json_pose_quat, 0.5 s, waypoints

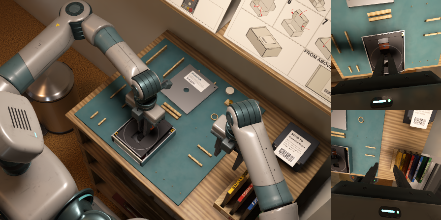R 499 -331 186, 0 0 -100, 1 -100 0, 56. L 449 -39 67, -4 0 -100, -1 -100 0, 13. Base. Camera -27 -510 1331, 40 32 -86, 67 -74 3
{"right": {"position": [0.499, -0.331, 0.186], "rotation": [0.002, -1.000, -0.004, 0.001], "gripper": 0.056}, "left": {"position": [0.449, -0.039, 0.067], "rotation": [0.001, -1.000, 0.004, 0.022], "gripper": 0.013}, "base": [0.000, 0.000, 0.000]}

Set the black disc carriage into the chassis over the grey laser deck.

{"right": {"position": [0.499, -0.330, 0.185]}, "left": {"position": [0.449, -0.039, 0.063], "rotation": [0.001, -0.998, 0.004, 0.056], "gripper": 0.016}, "base": [0.000, 0.000, 0.001]}
